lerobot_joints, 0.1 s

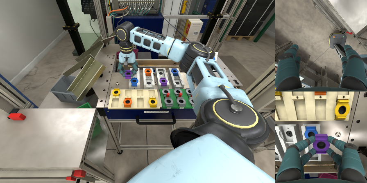R joints 79 57 -72 82 83 -98 -25, 529 -357 86, -1 1 -100, 67 74 0, 27, tips 19 -21 130, 19 22 130, -19 22 130, -19 -21 130. L joints 7 145 2 69 -39 115 -102, 328 464 448, 0 0 -100, 0 -100 0, 112, tips 19 66 131, 19 -66 131, -19 -66 131, -19 66 131. Torso joints 705. Base. Head -42 48. Camera 112 -53 503, 50 -45 -75, -67 -74 0
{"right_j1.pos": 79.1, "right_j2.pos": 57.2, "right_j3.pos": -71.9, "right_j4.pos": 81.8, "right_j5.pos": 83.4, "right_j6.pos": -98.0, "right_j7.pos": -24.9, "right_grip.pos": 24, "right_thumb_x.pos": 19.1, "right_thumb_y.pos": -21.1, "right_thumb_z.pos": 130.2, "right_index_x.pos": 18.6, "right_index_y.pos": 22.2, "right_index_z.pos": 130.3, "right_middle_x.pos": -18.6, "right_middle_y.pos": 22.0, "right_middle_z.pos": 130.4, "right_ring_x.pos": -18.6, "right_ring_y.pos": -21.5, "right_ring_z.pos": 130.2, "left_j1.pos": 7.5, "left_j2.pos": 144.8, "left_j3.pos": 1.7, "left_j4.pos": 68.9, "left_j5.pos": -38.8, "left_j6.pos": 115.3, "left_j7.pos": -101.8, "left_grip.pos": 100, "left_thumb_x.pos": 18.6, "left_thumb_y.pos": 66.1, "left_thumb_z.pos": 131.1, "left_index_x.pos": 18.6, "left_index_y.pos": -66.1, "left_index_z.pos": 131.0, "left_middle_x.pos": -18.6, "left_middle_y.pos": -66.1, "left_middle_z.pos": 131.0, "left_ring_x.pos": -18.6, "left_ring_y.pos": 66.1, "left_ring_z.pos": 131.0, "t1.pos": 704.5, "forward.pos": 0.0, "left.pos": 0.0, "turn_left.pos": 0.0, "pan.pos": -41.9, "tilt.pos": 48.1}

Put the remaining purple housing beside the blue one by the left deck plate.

{"right_j1.pos": 80.2, "right_j2.pos": 54.5, "right_j3.pos": -72.0, "right_j4.pos": 67.1, "right_j5.pos": 80.7, "right_j6.pos": -96.8, "right_j7.pos": -37.0, "right_grip.pos": 11, "right_thumb_x.pos": 18.8, "right_thumb_y.pos": -12.9, "right_thumb_z.pos": 127.6, "right_index_x.pos": 18.6, "right_index_y.pos": 9.7, "right_index_z.pos": 126.3, "right_middle_x.pos": -18.6, "right_middle_y.pos": 9.8, "right_middle_z.pos": 126.8, "right_ring_x.pos": -18.6, "right_ring_y.pos": -10.0, "right_ring_z.pos": 126.7, "left_j1.pos": 7.5, "left_j2.pos": 144.8, "left_j3.pos": 1.7, "left_j4.pos": 68.9, "left_j5.pos": -38.8, "left_j6.pos": 115.4, "left_j7.pos": -101.8, "left_grip.pos": 100, "left_thumb_x.pos": 18.6, "left_thumb_y.pos": 66.1, "left_thumb_z.pos": 131.1, "left_index_x.pos": 18.6, "left_index_y.pos": -66.1, "left_index_z.pos": 131.0, "left_middle_x.pos": -18.6, "left_middle_y.pos": -66.1, "left_middle_z.pos": 131.0, "left_ring_x.pos": -18.6, "left_ring_y.pos": 66.1, "left_ring_z.pos": 131.0, "t1.pos": 704.5, "forward.pos": 0.0, "left.pos": 0.0, "turn_left.pos": 0.0, "pan.pos": -41.8, "tilt.pos": 48.0}
